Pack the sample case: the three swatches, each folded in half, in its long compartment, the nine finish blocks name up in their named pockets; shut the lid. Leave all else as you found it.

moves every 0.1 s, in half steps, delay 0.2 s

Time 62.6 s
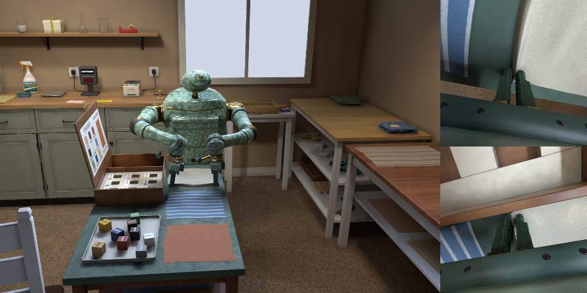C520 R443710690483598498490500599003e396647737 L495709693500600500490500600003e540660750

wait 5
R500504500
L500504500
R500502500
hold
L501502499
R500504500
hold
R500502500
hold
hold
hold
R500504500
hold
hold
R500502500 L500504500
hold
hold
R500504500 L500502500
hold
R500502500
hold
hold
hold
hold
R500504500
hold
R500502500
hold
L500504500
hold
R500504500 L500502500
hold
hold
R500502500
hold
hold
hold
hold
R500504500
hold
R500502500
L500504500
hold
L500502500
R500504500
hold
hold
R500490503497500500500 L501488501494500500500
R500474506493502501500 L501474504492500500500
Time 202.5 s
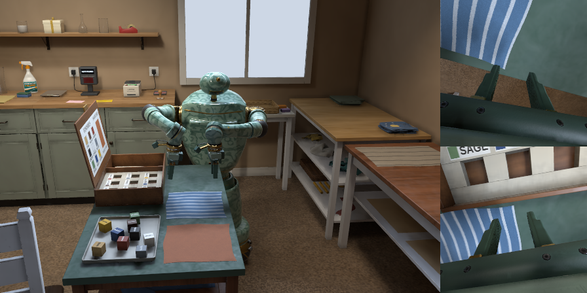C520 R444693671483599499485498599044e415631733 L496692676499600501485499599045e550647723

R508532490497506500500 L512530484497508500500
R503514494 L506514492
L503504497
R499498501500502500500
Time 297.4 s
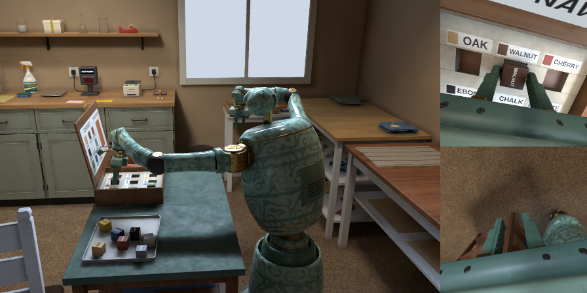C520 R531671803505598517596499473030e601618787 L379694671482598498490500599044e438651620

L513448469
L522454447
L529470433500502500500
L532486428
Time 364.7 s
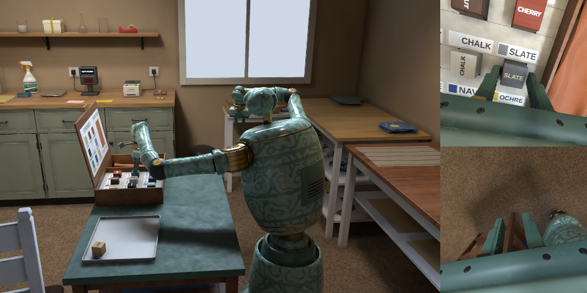C520 R531671803505598517596499473030e601618787 L399691691483598498490500599044e438660630

L498470429501502499500
L500488422
L498496418499504499500
L499494415
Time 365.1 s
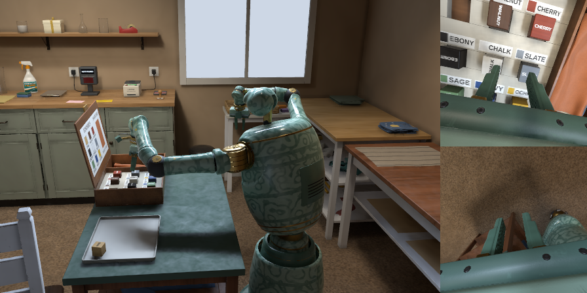C520 R531671803505598517596499473030e601618787 L398683679483598499491499600044e439656618

L499496415500504500500
L499496415
L499496412499502499500
L499498412499504499500
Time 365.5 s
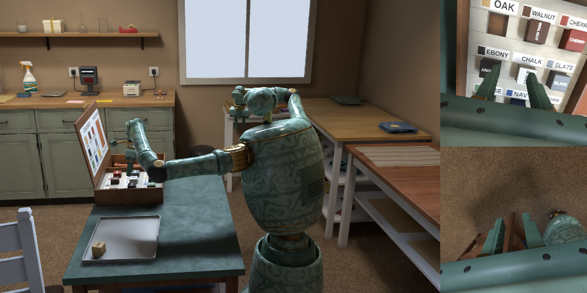C520 R531671803505598517596499473030e601618787 L398682661482598499494500600044e443654602

L497498413
L499498412500502500500
L499498412500504500500
L499498415
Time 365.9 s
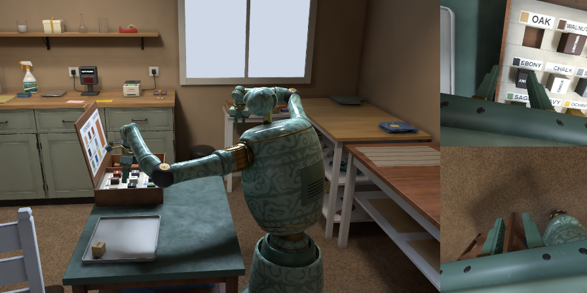C520 R531671803505598517596499473030e601618787 L397682642483598499496500600044e451651587

L499498415500504500500
L499500415500504500500
L499500412499504499500
L499500412500506500500
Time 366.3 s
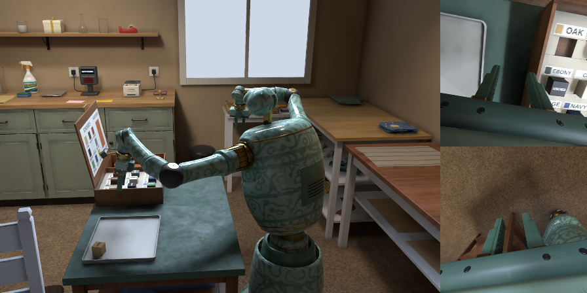C520 R531671803505598517596499473030e601618787 L396682623482598500499500600044e461645576

L500502414500506500500
L499502412500504500500
L499502415500504500500
L499504415500504500500
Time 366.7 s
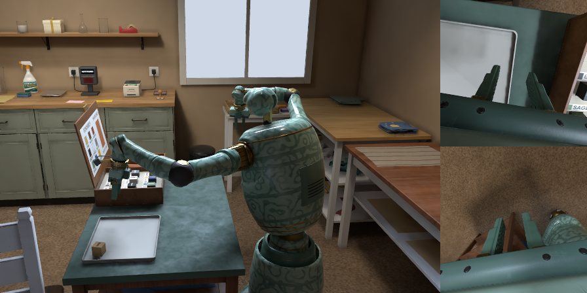C520 R531671803505598517596499473030e601618787 L396682604483598501503500600044e469640569

L500506414500504500500
L499506415500504500500
L498506418500504500500
L498506418499504499500
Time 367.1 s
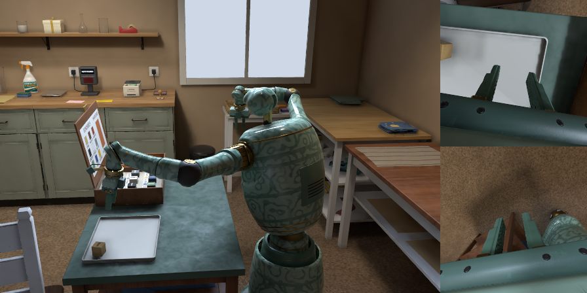C520 R531671803505598517596499473030e601618787 L395684585483598502507499600044e475638565

L498508418499504501500
L500510419499504501500
L500512419499504501500e499514499
L498518423500506500500e490518504
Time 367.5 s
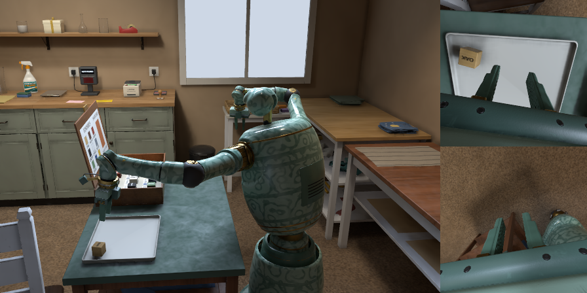C520 R531671803505598517596499473030e601618787 L395686567483598502510499599044e476639564

L499528433e488518505
L498534448497502500500
L499532466497502500500
L500524482
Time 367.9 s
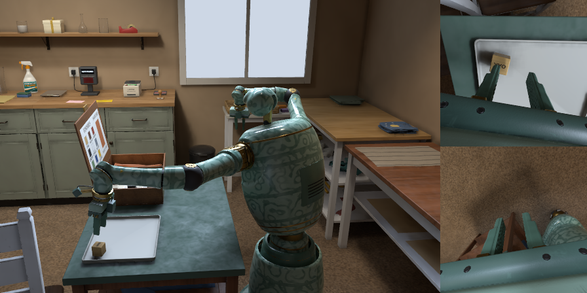C520 R531671803505598517596499473030e601618787 L394691552483599503513499599044e474643565

hold
L501502499
hold
hold
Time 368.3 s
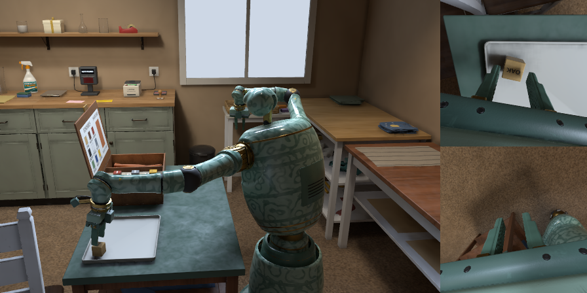C520 R531671803505598517596499473030e601618787 L394695548483599503514500599044e473644566

L501510501500502500500
L501522501500506503500
L500528500
L500528500
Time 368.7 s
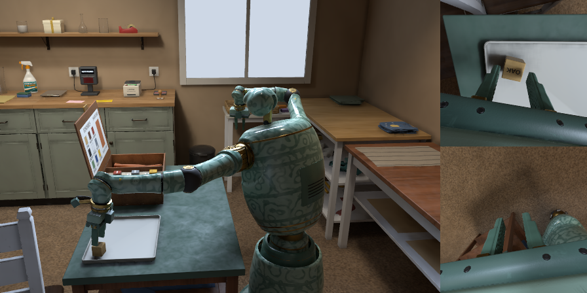C520 R531671803505598517596499473030e601618787 L394697548483599503515500599044e474644565

L500524500
L500516500
hold
L503500500
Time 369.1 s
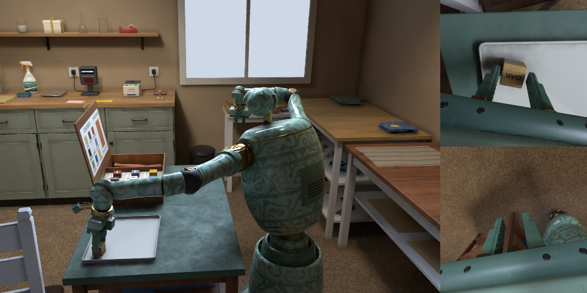C520 R531671803505598517596499473030e601618787 L394703548482598503517500599044e474645565

L503500500500500500482
L501500499
hold
hold
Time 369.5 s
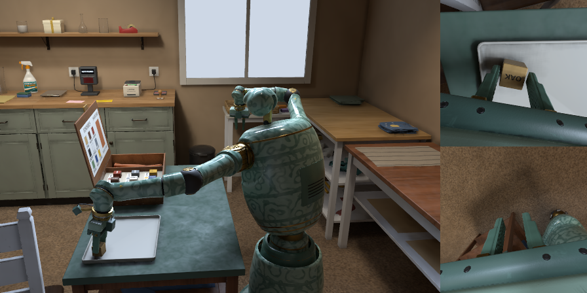C520 R531671803505598517596499473030e601618787 L394703548482598503517500599035e474645565

hold
hold
L501478499
L500456500500500497500
L500436508500498497500
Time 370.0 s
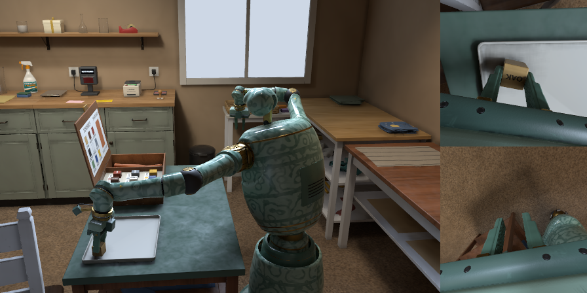C520 R531671803505598517596499473030e601618787 L394702548482598503517500599035e474645565

L497428524500496500500
L497438538500496500500
L495456551500496500500
L491472562500494500500
